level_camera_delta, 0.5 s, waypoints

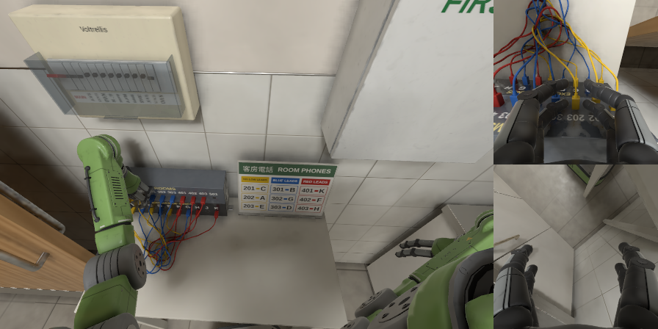R 535 673 189, 0 100 0, -72 0 69, 126, tips 18 -74 147, 18 74 147, -18 74 147, -18 -74 147. L -387 650 401, 0 100 0, -100 0 3, 21, tips 18 19 147, 18 -18 146, -18 -19 146, -18 20 147. Base. Camera 1654, 0 75 66, 100 0 0

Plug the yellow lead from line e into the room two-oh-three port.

R500500499500500500500 L568474450500501500519t500509500i500490500m500491500r500509500
